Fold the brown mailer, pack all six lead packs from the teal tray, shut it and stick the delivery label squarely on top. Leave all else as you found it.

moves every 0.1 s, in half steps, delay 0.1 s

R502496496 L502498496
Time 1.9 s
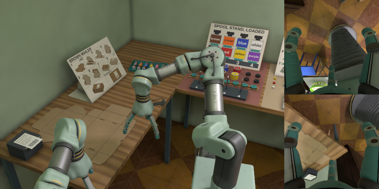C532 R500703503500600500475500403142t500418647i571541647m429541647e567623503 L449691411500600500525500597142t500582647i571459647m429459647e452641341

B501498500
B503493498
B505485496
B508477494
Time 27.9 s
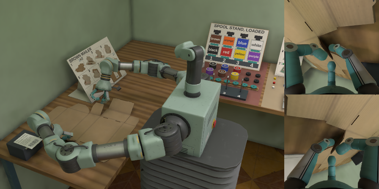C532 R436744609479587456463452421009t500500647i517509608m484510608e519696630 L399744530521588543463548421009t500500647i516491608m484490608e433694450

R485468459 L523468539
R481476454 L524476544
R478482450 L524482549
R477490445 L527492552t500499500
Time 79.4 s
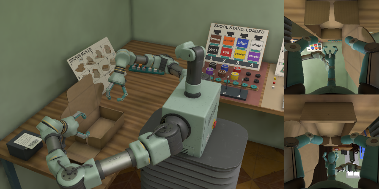C532 R458717582474582449560472425046t500469632i527516633m473516633e534693639 L426717522535557574410541512072t500544646i538478646m462478647e441692420

hold
hold
hold
R504498500
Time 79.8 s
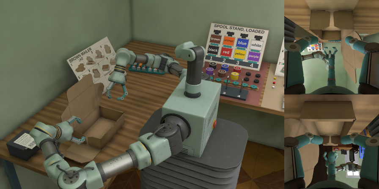C532 R458716582474582449560472425046t500469632i527515633m473515633e534692639 L422717516536557574410541512072t500544646i538478646m462478647e443691416

hold
hold
hold
R504498500
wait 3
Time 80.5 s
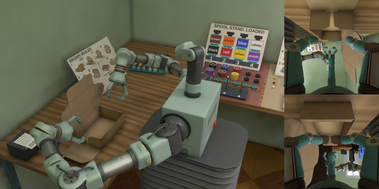C532 R458716582474582449560472425046t500469632i527515633m473515633e534692639 L422717516536557574410541512072t500544646i538478646m462478647e443691416

hold
Rt500494506i505503506m495503505
Rt500480513i518511513m481511513
Rt500463514i529517514m470517514
Rt500462508i533519508m467519508
Rt500471500i524514501m476514501
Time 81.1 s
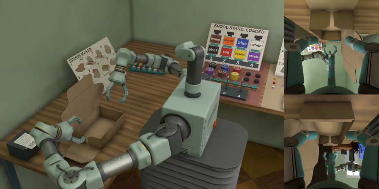C532 R458716582474582449560472425088t500448646i545526646m455526646e534692639 L422717516536557574410541512072t500544646i538478646m462478647e443691416

Rt500485498i515509498m485509498
hold
Ri503502499
hold
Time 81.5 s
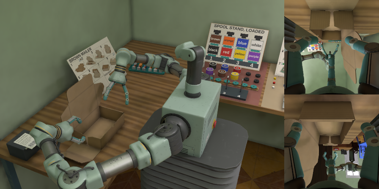C532 R458716582474582449560472425142t500419647i570541647m430541647e534692639 L422717516536557574410541512072t500544646i538478646m462478647e443691416

R502498496501502498500t500505500i496498500m504498500 L501498498t500501500i501499500m498499500
R496500487505514494500t500513500i489494500m510494500 L498500490
R486504475510528485500i490494500m510494500 L496506482
R479506462516542479500t500509499i491494499m509495499 L490510472496500503500
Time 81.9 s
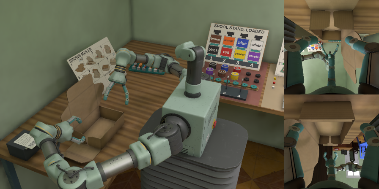C532 R458717582474583450558472424135t500425647i565538647m434538647e533692639 L422717516536557574410541512074t500545646i539477646m461477647e443691416

R472508454518552473500t500505500i491494500m509495500 L486514466494500503500
R471508451519556472500t500505500i490494500m510494500 L482518457488500505500
R469508450520558470500t500505500i489494500m510494500 L482522452486500506500
R469510450520558470500t500507500i491495500m510494500 L479522449486500506500
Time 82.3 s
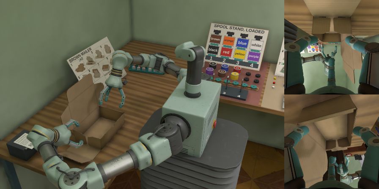C532 R454719575475590464532473409109t500435647i553530647m446531647e523688634 L420720511535560572409540511074t500545646i539477646m461477646e444690414

R469512450520558470500t500508500i496498500m504498500 L479522449487500507500
R470516453519558472500t500508500i497498500m504498500 L481524450487500507500
R471520456521556473500t500505500i499500500m501500500 L485524456487500507500
R475530462521556473500t500505500i487492499m513492499 L489524465488502505500
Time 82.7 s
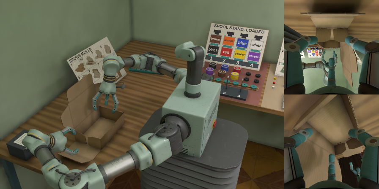C532 R449721568483597482496481402091t500444647i545526647m455526647e509682624 L416724502532567567408537508074t500545646i539477646m461477646e446689411

R478538468519554472500t500500499i499500500m501499500 L491526473488500505500
R484546478516546477500t500503500i497498500m504498500 L494530481491500504500
R489554486511534483500t500502500i505503500m495503500 L496534487490500506500
R497564492507520490500t500502500 L500540496
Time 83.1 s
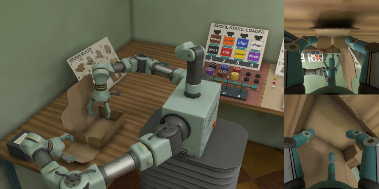C532 R445727562496600497464496407081t500448646i540523647m460523647e498679612 L414729496531572563407535505074t500545646i539477646m461477646e446689410

R501572498 L503544499
R502574501 L506548505497500501500
R502570501 L506546505
R503558499 L506540505
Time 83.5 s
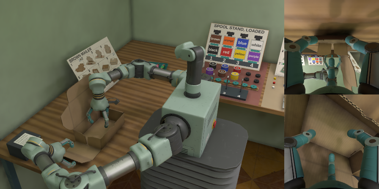C532 R444739562500600500456500410084t500450646i543525646m457525646e496686609 L413737495530574560406534505074t500545646i539477646m461477646e446691410

R503546499 L504534505
R504534500
R504528502 L504508502
R504524502
